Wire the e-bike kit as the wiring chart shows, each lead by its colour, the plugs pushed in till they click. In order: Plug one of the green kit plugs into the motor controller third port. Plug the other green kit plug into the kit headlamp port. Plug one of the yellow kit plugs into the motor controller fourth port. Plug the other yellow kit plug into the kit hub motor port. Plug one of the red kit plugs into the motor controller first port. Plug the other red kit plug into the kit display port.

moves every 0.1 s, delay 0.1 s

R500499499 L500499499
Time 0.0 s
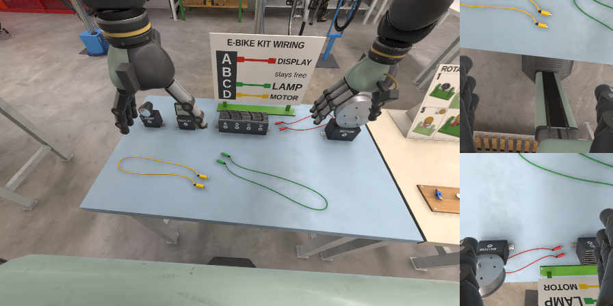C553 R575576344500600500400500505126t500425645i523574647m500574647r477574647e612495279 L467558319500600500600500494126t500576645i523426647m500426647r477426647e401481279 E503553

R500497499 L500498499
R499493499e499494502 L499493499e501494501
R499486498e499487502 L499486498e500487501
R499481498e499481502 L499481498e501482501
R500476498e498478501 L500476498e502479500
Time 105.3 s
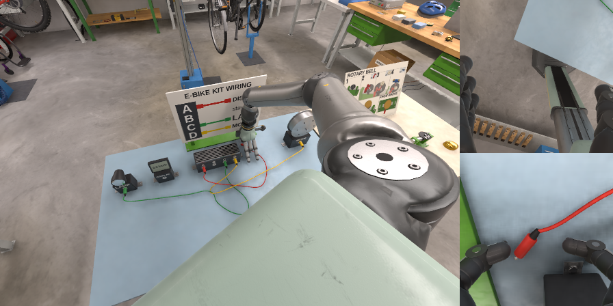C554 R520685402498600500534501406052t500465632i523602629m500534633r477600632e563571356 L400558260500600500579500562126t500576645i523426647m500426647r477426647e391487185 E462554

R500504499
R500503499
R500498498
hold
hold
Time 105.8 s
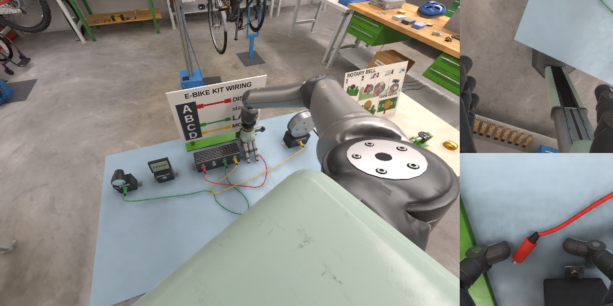C554 R520687402498600500534501406052t500465631i523602629m500534633r477600632e562572357 L400558260500600501579499562126t500576645i523426647m500426647r477426647e391488186 E462554

hold
hold
hold
R500498494500497499500
R499498490499495499500
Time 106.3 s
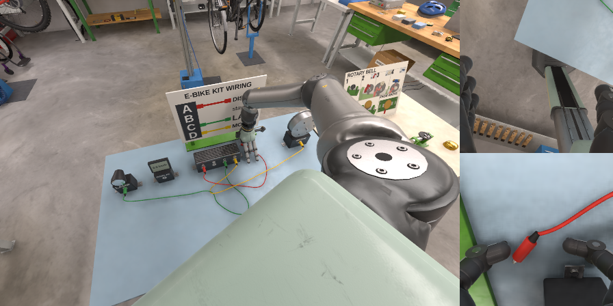C554 R520687401498600500534501406052t500465631i523602629m500534633r477600632e562572356 L400558260500600500579500562126t500576645i523426647m500426647r477426647e391487185 E462554

R499498489499495500500
R500499489500495500500
R501499491500495500500
R501499493500496500500
hold
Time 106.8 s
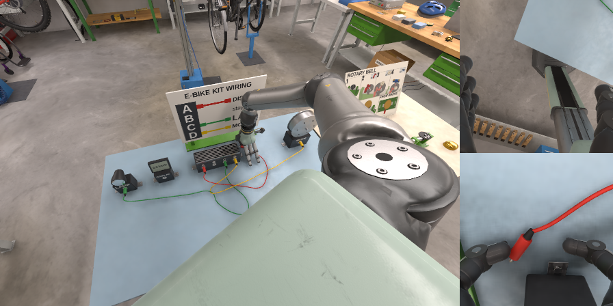C554 R520687397498600499543500410052t500465631i523602629m500534633r477600632e564571356 L400558260500600500579500562126t500576645i523426647m500426647r477426647e391487185 E462554

R500499497
hold
hold
hold
R500500501500503500500t500502498m500498498r500503497
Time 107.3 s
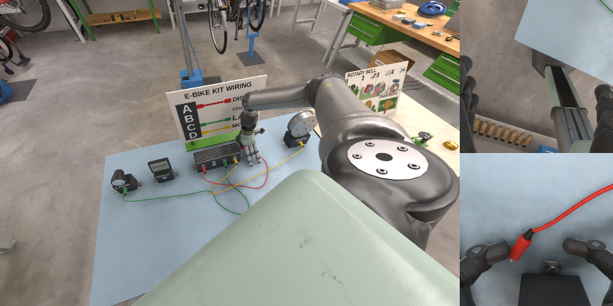C554 R520687396499600499544500410052t500465631i523602629m500534633r477600632e565571356 L400558260500600500579500562126t500576645i523426647m500426647r477426647e391487185 E462554

R499500503500507500500t500505498m500495498
R498500503500509500500m500495498
R498500504501508500500m500495499r500503497
R498500503501507500500m500495499
R499500503500507500500m500495500
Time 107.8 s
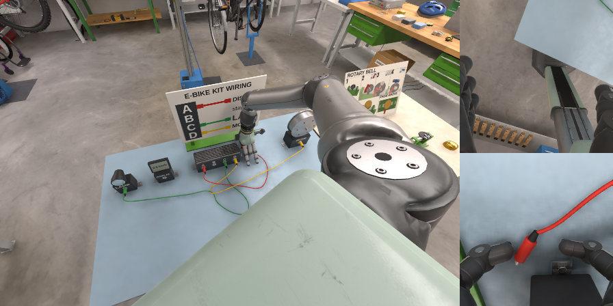C554 R519687398498600499534500406043t500469629i523602629m500529631r477599632e563572356 L400558260500600500579500562126t500576645i523426647m500426647r477426647e391487185 E462554

R500500502500506500500t500504500m500495500
R499500501500504500500t500506500m500495500
Rm500495500
R500500499501501500500t500504500m500495500
Rt500503500m500495500
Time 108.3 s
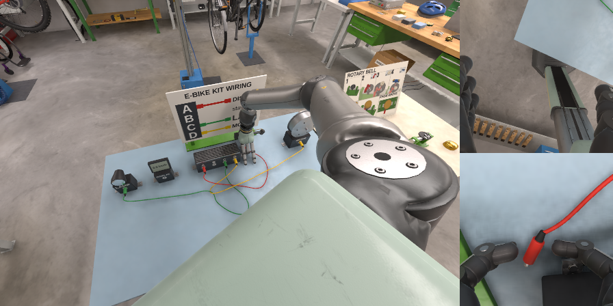C554 R518688399498600499525500403031t500473629i523602629m500522630r477599633e562573356 L400558260500600500579500562126t500576645i523426647m500426647r477426647e391487185 E462554

Rt500503500m500495500
R500501499500500500500t500503500m500495500
Rt500504500m500495500
Rt500504500m500495500
Rt500504500m500495500
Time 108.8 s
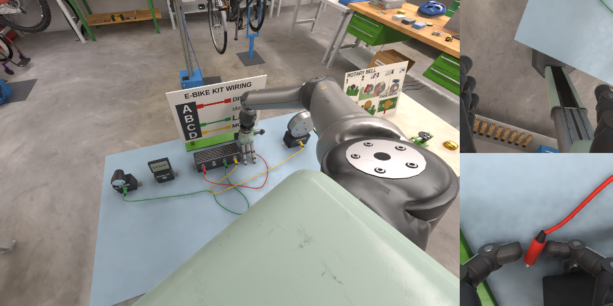C554 R518688399498600500524500403020t500477629i523602629m500515630r477599632e562573356 L400558260500600501579500562126t500576645i523426647m500426647r477426647e391488186 E462554

Rt500504500m500495500
Rt500504500m500495500
Rt500502499m500496498
Rt500507496i500495504m500489493r500500499
Rt500512492i500494505m500482486r500497502
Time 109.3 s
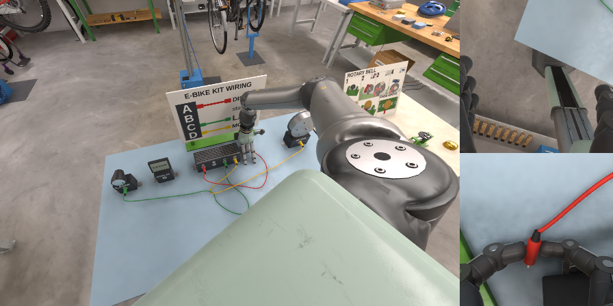C554 R518688399498600500525500403011t500481629i523602629m500510631r477599632e562573356 L400558260500600501579500562126t500576645i523426647m500426647r477426647e391488186 E462554

Rt500513493i500494505m500481486r500494505
Rt500514493i500494505m500480487r500493506
Ri500494505r500493506
Ri500494505r500492506
Ri500494505
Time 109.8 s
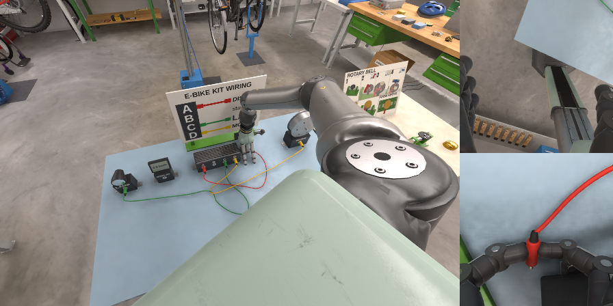C554 R519688399499600498525499403006t500484628i523598633m500508629r477597634e561573357 L400558260500600501579499562126t500576645i523426647m500426647r477426647e391488186 E462554

R500500500
R500495500i500492506
R502488500
R508477495
R514467487
